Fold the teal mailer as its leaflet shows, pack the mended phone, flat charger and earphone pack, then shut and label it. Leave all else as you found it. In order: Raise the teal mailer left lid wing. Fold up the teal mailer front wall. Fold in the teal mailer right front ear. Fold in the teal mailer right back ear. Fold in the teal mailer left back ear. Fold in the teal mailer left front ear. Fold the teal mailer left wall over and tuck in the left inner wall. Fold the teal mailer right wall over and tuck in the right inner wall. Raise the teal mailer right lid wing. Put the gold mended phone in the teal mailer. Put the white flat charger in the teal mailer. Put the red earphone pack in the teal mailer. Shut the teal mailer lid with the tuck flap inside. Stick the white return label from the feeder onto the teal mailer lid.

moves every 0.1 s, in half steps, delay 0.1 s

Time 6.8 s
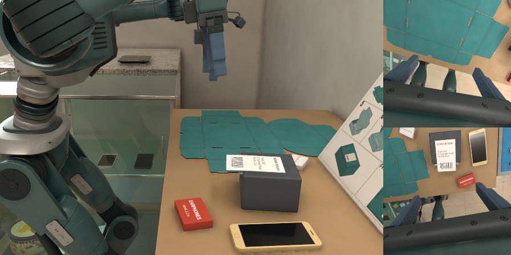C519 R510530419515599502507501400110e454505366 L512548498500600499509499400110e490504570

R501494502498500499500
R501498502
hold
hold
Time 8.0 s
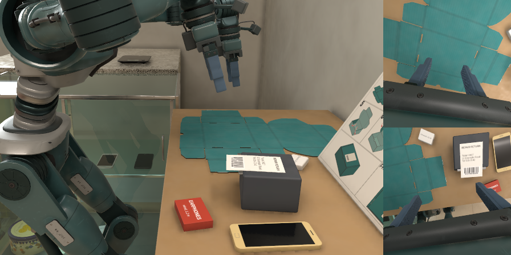C519 R513544444531595501505499400110e468504373 L534558516518598501506500400055e487509580

R510552587500502485500 L576532564501502481460
R510550587502502485500 L576530564501504481460
R511550584502500485500 L573532563503504481467
R511552584502502485500 L575532562503502481500
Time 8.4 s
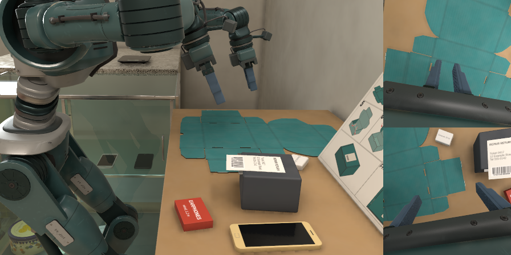C519 R515555463541591501503499400110e483507386 L551565530532595501503500400019e485512586

R511550584502502485500e555520586 L575532562501502481500
R511550584500502484500 L576532564501502481500e493516510
R511550584500502484500 L573530563501504481500
R509552585502502485500 L575530560500504479500
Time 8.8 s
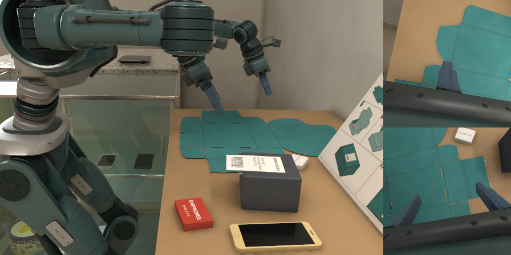C519 R518568485554584500501499400110e498513410 L570572546547588501501501400000e483518589

R510552582503502487500 L572534557501502481500
R509552568501500489500 L564536544502502485500
R505554548500500492500 L554542529501502489500
R503556524500500494500 L541548514
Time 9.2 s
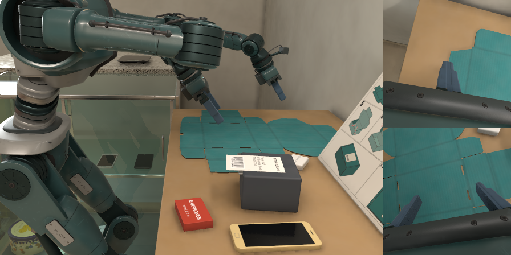C519 R520580500561580500500500400110e502522427 L584581556556583502500502400000e484524585

R500556508e497528513 L530548502
R500536500e499512502 L518530497
hold
hold
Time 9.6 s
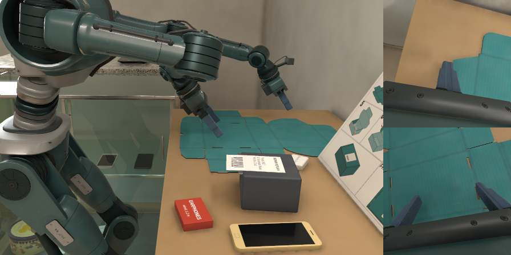C519 R520588501562579500500500400110e502526429 L588588557557582501500502400000e486528578

hold
R507518502 L494512502
R512538505 L491522505
R508540506 L493530504
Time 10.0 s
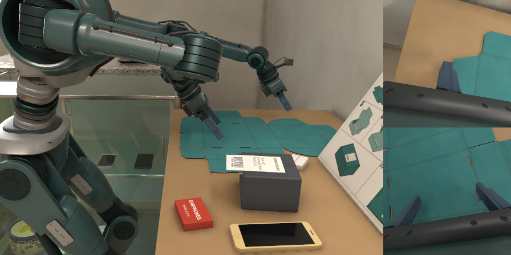C519 R521590501562579500500500400110e502527429 L587589557557582501500502400000e486529579

R502532501 L498528501
R500528500 L499526498
R499528498 L500522500
R499530498 L502514499
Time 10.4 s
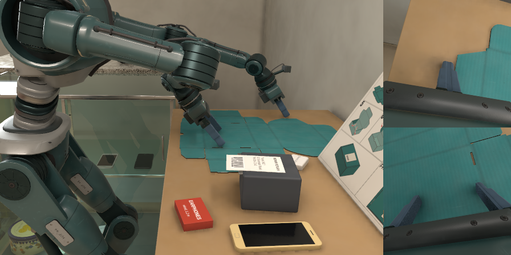C519 R522594502563578500500499400110e501531431 L587595558557582501500502400000e486532578

L504510499500500500500
hold
hold
L504510491
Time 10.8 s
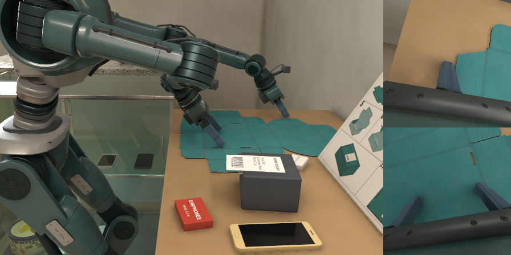C519 R522594502564577500500499400110e501531431 L587595558558582502500502400000e485532578

R499532498 L503508482
L504506476
L504506476
hold
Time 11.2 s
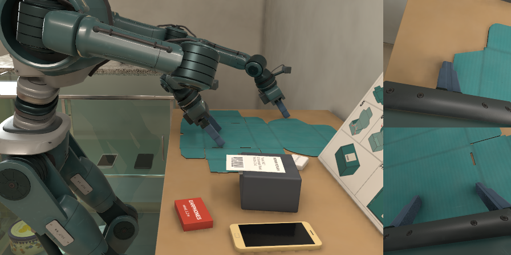C519 R522594502564577500500499400110e501531431 L587595555558582502500502400000e486532577

L504504491
L504498491
L503492489e502488501
L503482489492502500500e501484510
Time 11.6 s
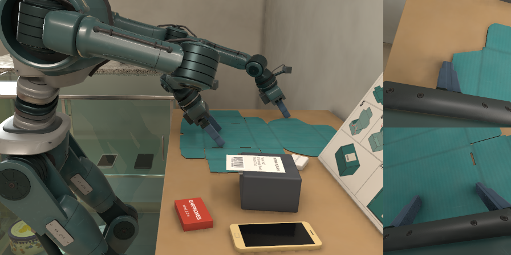C519 R522594502564577499500499400110e501531431 L587594555558582502500503400000e486531577

L502478485485502500500
L501478481480500501500
L501476475473502501500
L500478469469502500500
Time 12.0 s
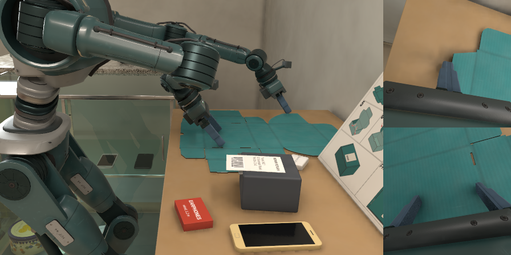C519 R522594502564577499500499400110e501531431 L587588553558581492501489401000e485530581

L498482463471502502500
L495490458482502503500
L493496452
L487500447504502501500
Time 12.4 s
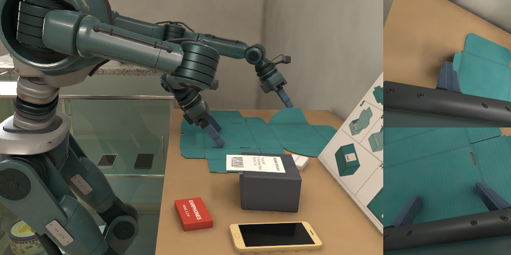C519 R522594502564577499500499400110e501531431 L586585548558579481501477403000e484530582

L487496452513502501500
L490502451515502502500
L498510449515500500500
L501526450511500501500
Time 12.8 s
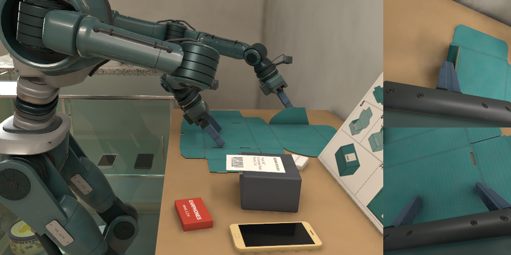C519 R522594502564577499500499400110e501531431 L584584537558581488500486401000e486528579

L501540458
L502546468502500501500e509512464
L500544479502500501500
L502528491
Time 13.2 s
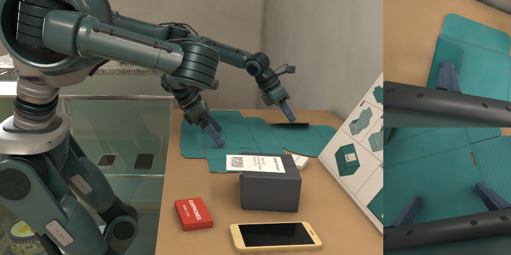C519 R522594502564577499500499400110e501531431 L584591529558581492500490400000e488530571

hold
hold
L505506480501502502540
L505506465501502502540
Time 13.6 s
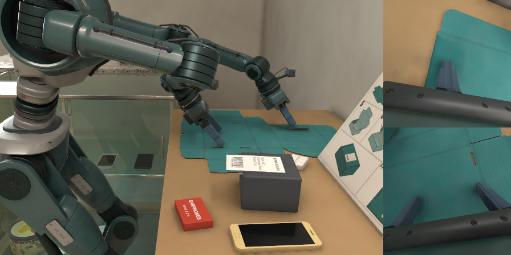C519 R522594502564577499500499400110e501531431 L584593528558581492500491400002e489531568

L504506462498502501540
L502508470498502501540
L503510474499502502540
L503506481
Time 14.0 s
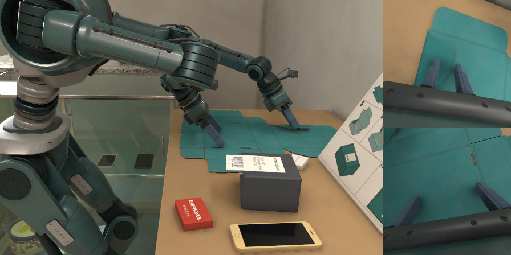C519 R522594502564577499499499400110e501531431 L584592521557581492499491400039e490532563

L503506489
L503508495
hold
hold
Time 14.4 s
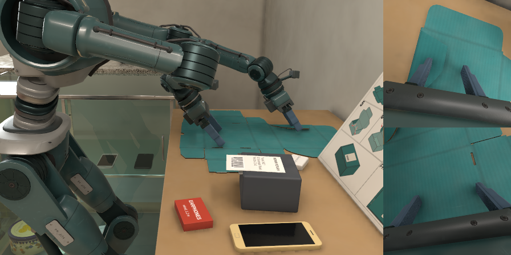C519 R522594502564577499499499400110e501531432 L584592519557581491499491400059e490531562

L504486530500500500460
L505466557500500500460
L505468571500500500460
L504488567499500502460
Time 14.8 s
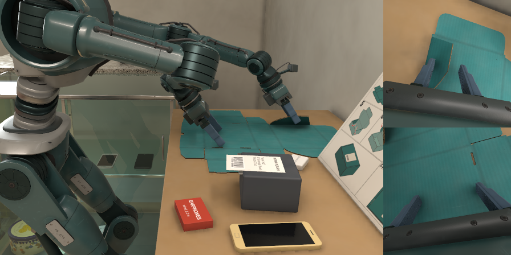C519 R522594502564577499499499400110e501531431 L584587527558581492498491400044e489530568

L505508555499500502460
L504522538498500501500e495504518
L503518520
L504508507
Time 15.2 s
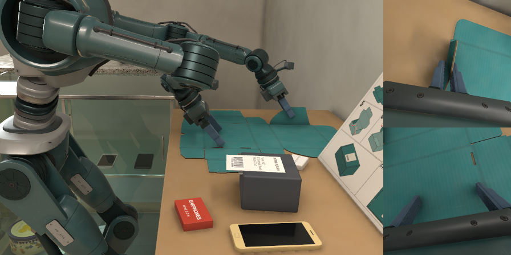C519 R522594502564577499499499400110e501531431 L584589538557581491498490401008e487530575

hold
hold
L499486504501500498500
L492464502503502495500
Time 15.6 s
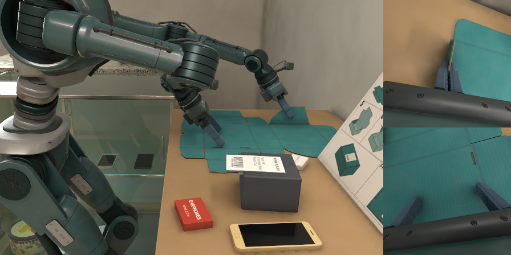C519 R522594502564577499500499400110e501531431 L584587537558581490498489401002e487529577

L477438500502506493500
L459420501502508491500
L438414501502508491500e469452575
L421414501504510491500e459456578
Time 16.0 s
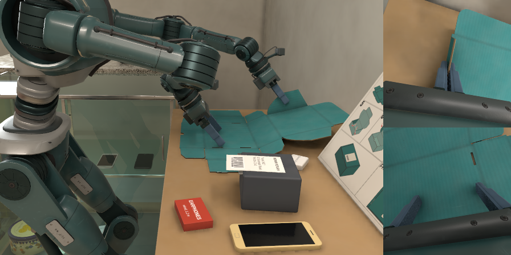C519 R522594502564577499500499400110e501531431 L575572537566575489495491401003e482522591

L405428501506510492500e454466573
L394446500507510490500e448478568
L388468500509508489500e450488558
L385486499510506491500e451500549
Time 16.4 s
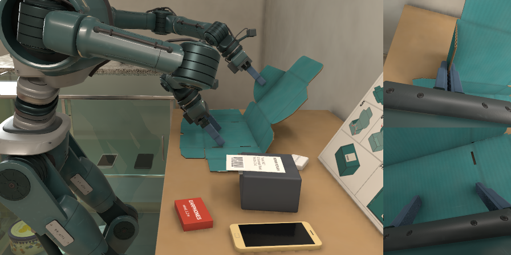C519 R521594502564577500501499400110e501531431 L556561538573568489491494401003e473518603

L387508498509506493500e455510539
L390526499510506493500e460516530
L396544498510504493500e469522521
L403556496510502493500
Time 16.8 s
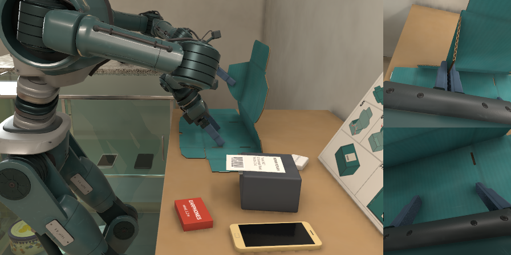C519 R521594503563577502503500400110e501531430 L530564539581559492490501401003e460523614

L417568494510502497500
L431576492508502500500
L446576494509502504500
L463570494508502508500
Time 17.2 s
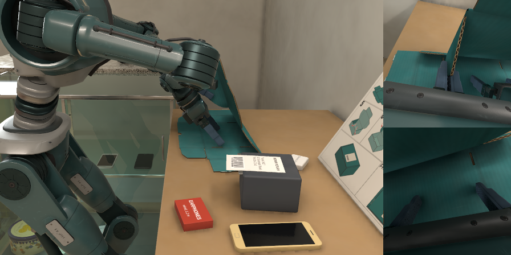C519 R521594503563577501503499400110e501531431 L517575540585552496492505400003e457531615

L479550493e506514492
L492530494e509498495
L513494494e511478501
L536464494499506513500e513462503
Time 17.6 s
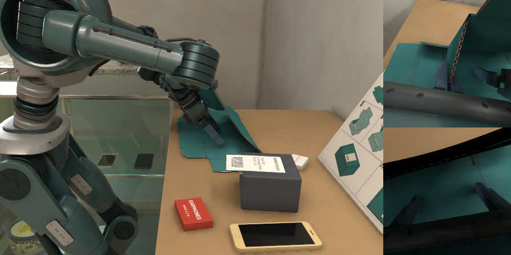C519 R521594503563577501503499400110e501531431 L515578540585553497492507401003e457533614

L569438493495506514500e521446500
L595424490493508512500e526442495
L613426487492506508500e533450485
L622442489491506507500e539460475
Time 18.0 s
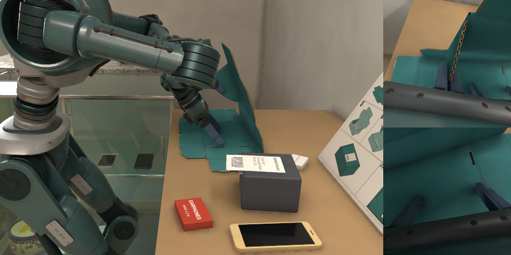C519 R522594502564577500499500400110e501531431 L532566539576565494489503401003e463522612

Re498508499 L614464491490502503500e538476471
L596482494492500502500e533490470
L558490499e518498483
L523494500e503502497
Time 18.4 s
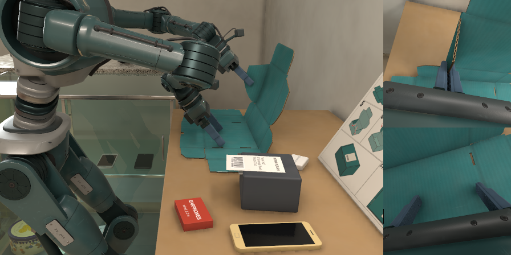C519 R522594502564577499497500400110e501530432 L550562538571569489488497401003e470518607

Le500500500
hold
hold
R496528499500494508460 L499496502501500496538
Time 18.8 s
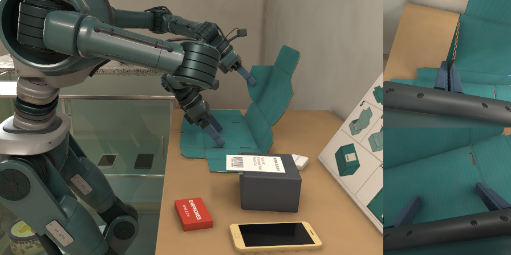C519 R522594502564577498497500400110e501531432 L551561538572569489488497401002e471517606

R496522499500494508460 L487490504
R496518499502494506460 L457494504498498499500
R496512499504494505460 L437500503493494504500
R494500500502494508460 L446508498483486515500
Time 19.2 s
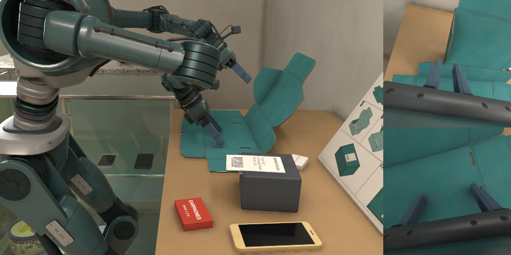C519 R522594502563578499499499400086e501530432 L545559538573568489489496401028e468517608

R490486501498494509460 L464516491475476528500
R488472501496492509460 L473520487466468534500
R482466503494490510460 L477520486462466535500e508502492
R478472504493484510460 L482520486463464537500
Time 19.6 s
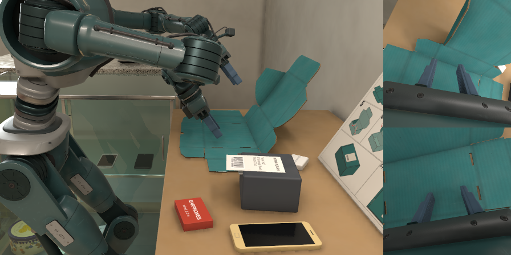C519 R519589502557582500505496400044e502527430 L537562536557580485516471405040e467518609

R475478509491476511460 L483520484463464537500
R472486510489470513465e504474499 L483522482463464537500
R470490512489468513500e503476503 L484522481464462535500
R468494513487464514500e502482501 L488522480466460534500
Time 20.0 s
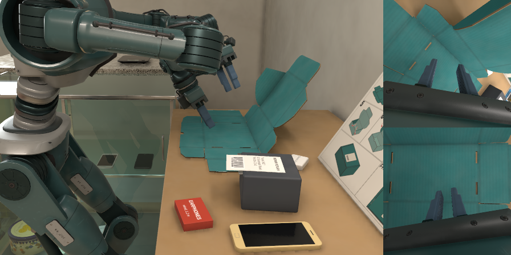C519 R513586504549587504527489404008e502521430 L533566532539589475551456426040e468521608

R467494515487462514500e502482508 L490526480468460536500
R467496515487462514500 L492526479473458537500
R467496515487462514500 L494528477475456538500
R468496513487462514500 L495530474477456537500
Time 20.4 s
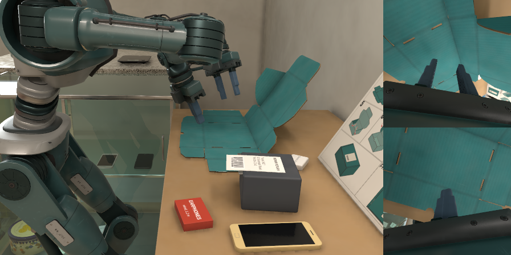C519 R505585507537592507555484418000e503518431 L531572527523591465582463457040e470526605

R469496515487462514500 L497530474479454537500
R467496515485462514500 L497530474481454536500
R466496513485462514500 L499530475481456534500e510518483
R466496513487462514500 L502534479482460532500
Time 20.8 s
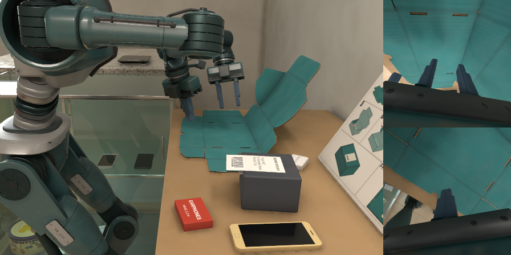C519 R498584510525597506578484439000e503516435 L531579522511589456599485494040e473531600

R467498515487462514500 L505538480485466527500
R469500517487462514500 L513544486490478517500
R472502518489460513500e499496527 L521548492496490507500
R476508519492460515500e499502525 L516548498499498502500
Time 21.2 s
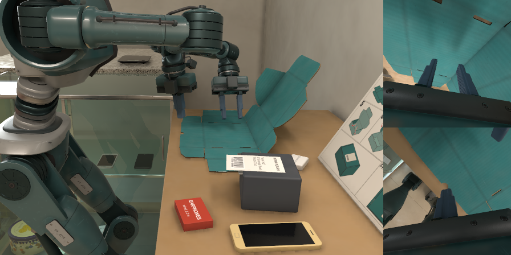C519 R491583514513599502593488466000e503515441 L534588518506587451599500512040e474536596

R479514520494462514500e498510523 L504544499
R482522524496462516500e497520526 L500536500
R489524526498464515500e496522524 L500526500
R494516516500476508500e498510515 L500520500
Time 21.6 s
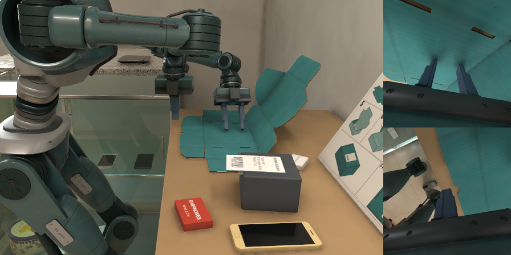C519 R487587518502600500600498492000e503517445 L534594518506586450599500512040e474539594

Re499504504
R502502499500500500500
hold
hold
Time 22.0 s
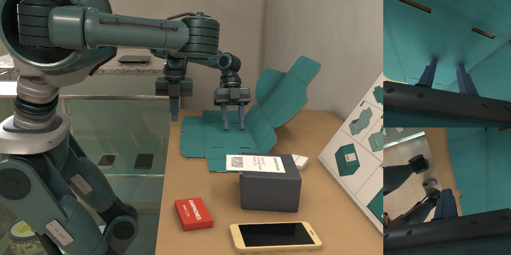C519 R487588519500600500600500498000e502519447 L534594518506586450599500512040e474539594

hold
R504500501
hold
R504502499
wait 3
